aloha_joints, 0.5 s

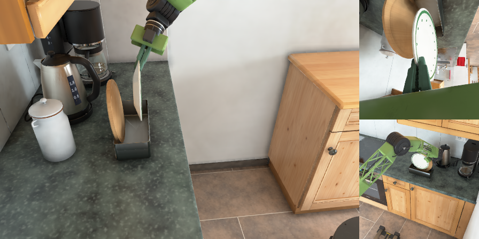R joints -8 57 72 60 61 37, 1039 317 225, 0 76 -64, -91 -27 -32, 3. Torso joints 766. Base. Camera 537 988 626, 37 -72 -58, -89 -46 0
[-0.134, 0.989, 1.260, 1.044, 1.071, 0.652, 0.03, 0.766, 0.000, 0.000, 0.000]

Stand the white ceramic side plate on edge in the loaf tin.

[-0.125, 1.034, 1.340, 1.158, 1.008, 0.464, 0.00, 0.766, 0.000, 0.000, 0.000]
